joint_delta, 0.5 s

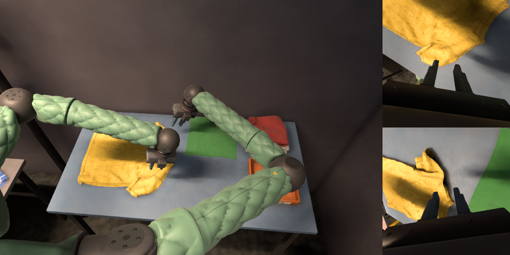R joints 57 66 -64 100 95 -72 19, 757 -416 101, 6 41 -91, 17 -90 -39, 32. L joints 93 -10 -104 99 89 -92 -71, 513 -303 133, 11 29 -95, 1 -96 -29, 33. Torso joints 683. Base. Camera -86 -366 1097, 63 -9 -77, -15 -99 -1

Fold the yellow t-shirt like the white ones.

R524501490511465476361502 L512630524572505541632503 B500500500
